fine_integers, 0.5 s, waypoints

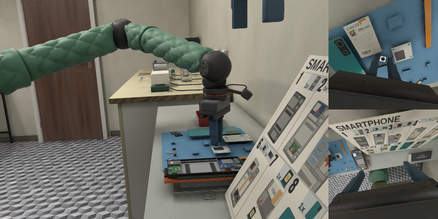R 772 -298 1176, 0 0 -100, 0 -100 0, 110. L 809 120 873, 0 0 -100, -56 -83 0, 24. Camera 643 -675 1147, 2 98 -22, 100 -4 -6
77224,-29849,117613,31413,-5,-34,11000,80884,11996,87300,-30028,9195,43,2400

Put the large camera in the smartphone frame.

77160,-29847,117655,31415,1,-49,11000,80863,11977,86826,-30028,9196,14,2100
